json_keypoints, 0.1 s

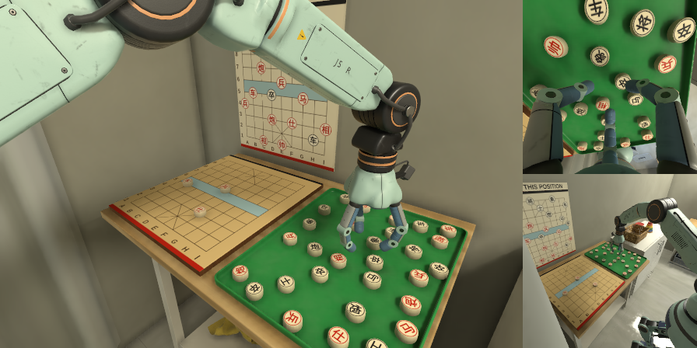R 517 -323 56, 0 1 -100, -85 -52 0, 53, tips 0 -34 146, 30 17 147, -30 18 147. Base. Camera 36 -404 413, 76 49 -43, 52 -85 -4
{"arm": {"points": [517.3, -323.8, 176.4, 548.3, -303.8, 56.6, 486.2, -341.8, 56.3], "thumb": [0.0, -34.3, 146.3], "index": [30.0, 17.0, 146.8], "middle": [-29.5, 17.6, 146.6]}, "base": [0.0, 0.0, 0.000]}

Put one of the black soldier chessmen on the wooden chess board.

{"arm": {"points": [512.9, -344.0, 170.1, 544.4, -324.5, 50.2, 481.2, -361.2, 49.9], "thumb": [0.0, -34.4, 146.3], "index": [29.9, 16.9, 146.6], "middle": [-29.5, 17.7, 146.5]}}
